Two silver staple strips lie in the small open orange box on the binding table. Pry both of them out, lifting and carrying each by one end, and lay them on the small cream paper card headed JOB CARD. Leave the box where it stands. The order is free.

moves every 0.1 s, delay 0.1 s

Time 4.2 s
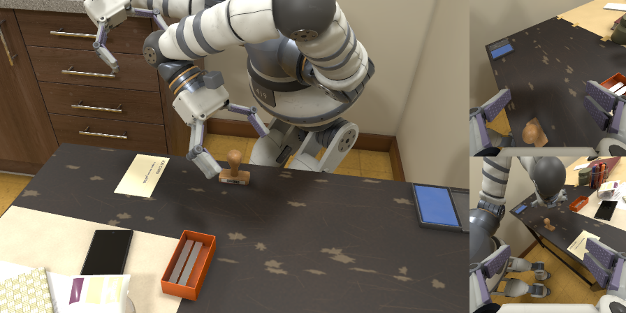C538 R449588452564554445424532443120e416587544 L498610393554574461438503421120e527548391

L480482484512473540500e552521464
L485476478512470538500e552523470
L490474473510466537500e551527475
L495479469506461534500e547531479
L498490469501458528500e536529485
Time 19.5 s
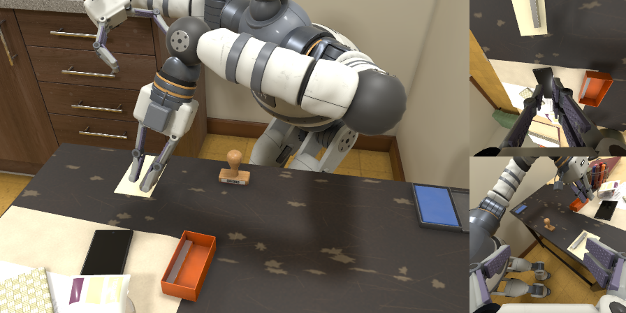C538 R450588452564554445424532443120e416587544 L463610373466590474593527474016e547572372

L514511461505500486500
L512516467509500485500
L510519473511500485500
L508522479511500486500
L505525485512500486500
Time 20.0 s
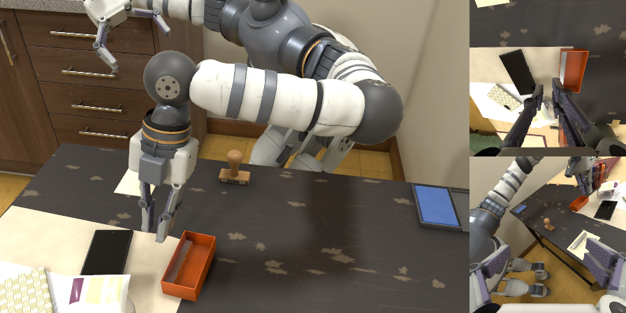C538 R450588452564554445424532443120e416587544 L470616356486598486596511476016e543574371

L503520492510500490500
L501510497505500495500
hold
hold
hold
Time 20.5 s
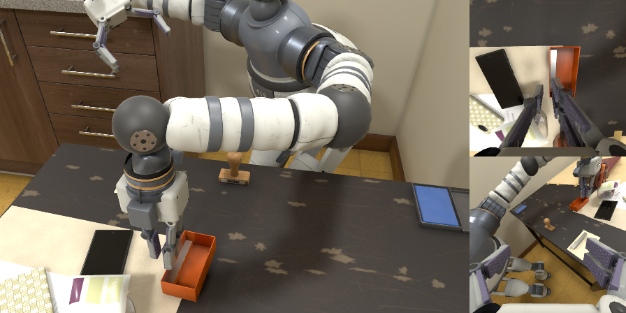C538 R450588452564554445424532443120e416587544 L472623351500600501597500476016e535576372

hold
L500506500
L500512500500501500500
L500518499e501510497
L500519500e502511497
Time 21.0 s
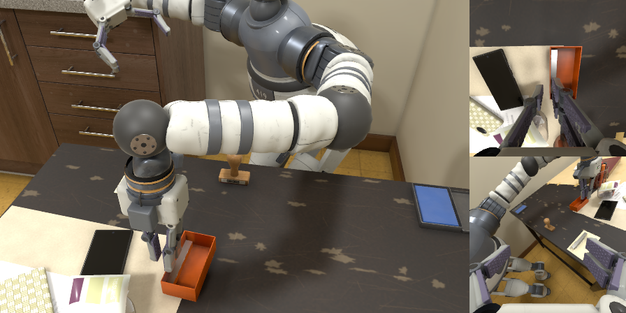C538 R449588452564554445424532443120e416587544 L471627351500600500597500475016e535578372

L499516500
L498510501
L498505501
L498503501499500499500
L499502500498500495500
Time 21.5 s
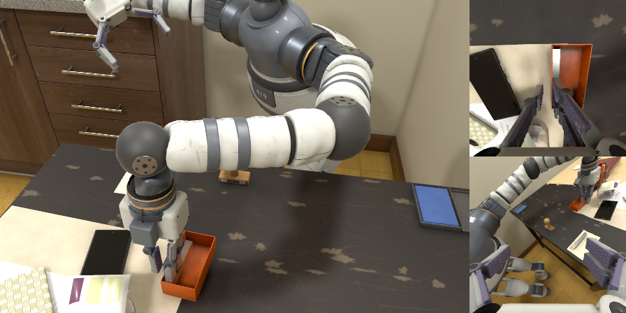C538 R449588452564554445424532443120e416587544 L471633351500600500597500475016e534581371

L500502500497500489500
L500502500496500484500
L500503500495500482500
L501504500494500481500
L502504499494500482500e464500521
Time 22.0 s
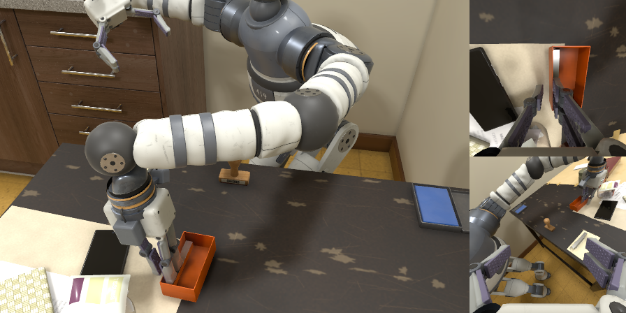C538 R450588452564554445424532443120e416587544 L471634351525597494594474476016e518580378

L502502499e480495513
L501500499500500501500
L503496499503500510500
L504493499504500514500
L502494499503500510500
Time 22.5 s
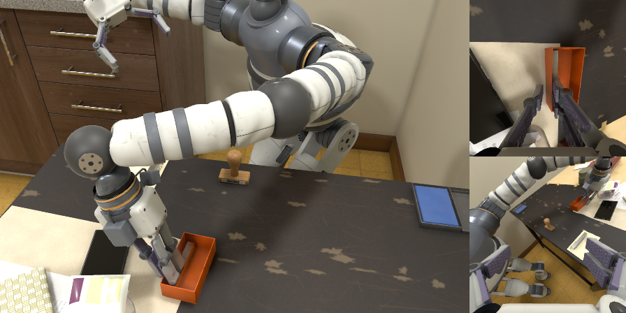C538 R449588452564554445424532443120e416587544 L472633351528596493593471477016e521576377

hold
L499499500500500501500
hold
hold
L502494499502500506526
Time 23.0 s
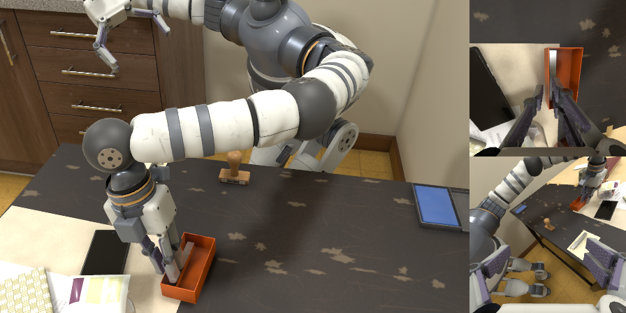C538 R450588452564554445424532443120e416587544 L472632351522597494595478476016e523576376

L503488499504500512500
L504486499504500515500
L504487498504500514500
L510493496503500508500
L515498494
